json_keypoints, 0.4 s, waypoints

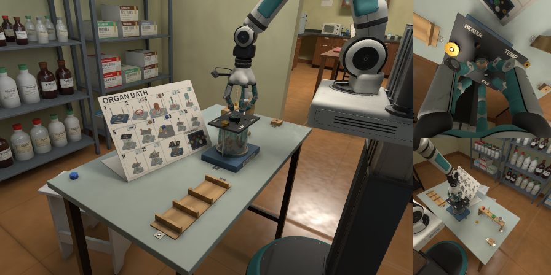R 426 49 218, 0 1 -100, -53 -85 0, 43, tips 0 -30 146, 29 -9 147, 17 24 146, -18 24 146, -28 -9 146. Base. Camera 119 1001 552, 37 -82 -43, -90 -43 5
{"arm": {"points": [425.9, 47.9, 337.7, 442.5, 75.6, 217.8, 408.7, 21.9, 217.5], "thumb": [0.0, -29.6, 146.4], "index": [28.6, -9.1, 146.6], "middle": [17.1, 24.1, 146.3], "ring": [-17.7, 24.2, 146.5], "little": [-28.4, -9.0, 146.3]}, "base": [0.0, 0.0, 0.000]}

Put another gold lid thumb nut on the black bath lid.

{"arm": {"points": [416.2, -34.5, 339.3, 413.2, -3.2, 219.2, 418.0, -66.4, 219.4], "thumb": [0.0, -29.4, 146.3], "index": [28.7, -9.6, 145.8], "middle": [17.8, 23.7, 146.0], "ring": [-17.9, 24.3, 146.4], "little": [-28.6, -9.0, 146.2]}, "base": [-0.1, 0.1, 0.000]}
